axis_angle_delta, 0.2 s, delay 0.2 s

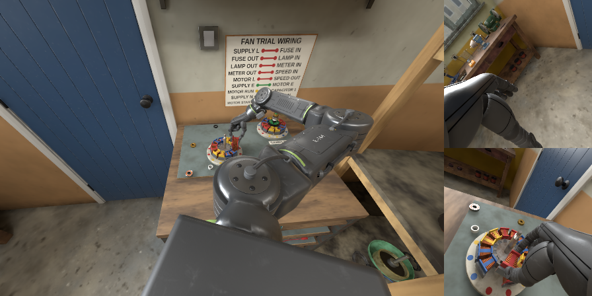R 151 -621 970, 1 26 -97, 100 -7 -1, 14, tips 13 21 104, 13 58 105, 6 38 53, -9 36 47, -18 35 42. L 504 262 1066, 0 0 -100, -100 0 0, 81, tips 13 10 103, 18 -89 104, 3 -90 105, -11 -90 102, -24 -88 86. Base. Head -75 43. Camera 72 -81 1407, 19 -71 -68, -97 -26 0

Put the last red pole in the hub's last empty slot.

right position: -0.4 1.0 -1.4; rotation: 0.01 0.01 1.00 5.0; gripper: 0.0; thumb: 0.1 0.7 -0.1; index: 0.1 -0.7 -0.1; middle: 0.0 0.0 0.0; ring: 0.0 0.0 0.0; little: 0.0 0.0 0.0
left position: 0.0 0.0 0.0; rotation: -0.59 -0.72 -0.36 0.1
base: 0.0 0.0 0.0
head: 0.1 0.0
